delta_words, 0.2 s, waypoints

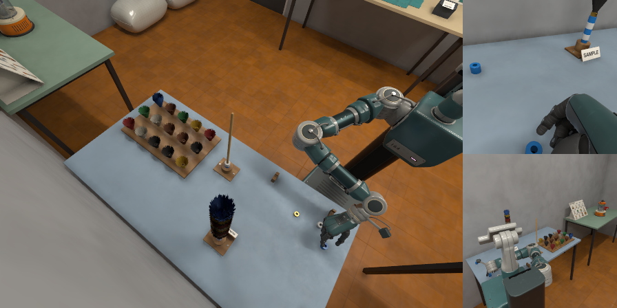R 434 862 111, 3 89 -46, -100 0 -6, 26, tips 15 18 124, 15 75 126, 7 44 74, -10 40 66, -21 39 59. Base. Camera 898, 6 87 49, 100 -6 0

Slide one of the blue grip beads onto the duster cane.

R away 1 tipaway 0 open 1t500500500i500500500m500500500r500500499l500500500
